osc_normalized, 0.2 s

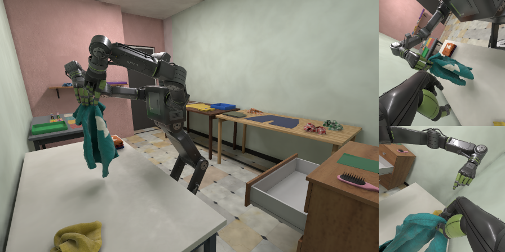R 501 91 1240, -2 18 -98, -10 98 18, 0, tips 15 37 125, 22 51 126, 2 50 126, -12 47 121, -28 49 110. L 506 314 1271, 30 -5 -95, 21 98 2, 25, tips 15 -19 124, 15 -75 126, 6 -44 74, -10 -40 66, -22 -39 60. Base. Camera 642 1142 1370, -57 -78 -27, -81 59 -2

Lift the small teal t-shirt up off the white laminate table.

[-0.003, -0.028, 0.021, -0.077, -0.116, 0.134, 1.00, 0.000, 0.000, 0.000, 0.000, 0.000, 0.000, 0.000, 0.000, 0.000, 0.000, 0.000, 0.000, 0.000, 0.000, 0.000, 0.003, 0.030, -0.045, -0.065, 0.023, 0.133, 0.48, 0.000, 0.000, 0.000, 0.000, 0.000, 0.000, 0.000, 0.000, 0.000, 0.000, 0.000, 0.000, 0.000, 0.000, 0.000, 0.000, 0.000, 0.000]
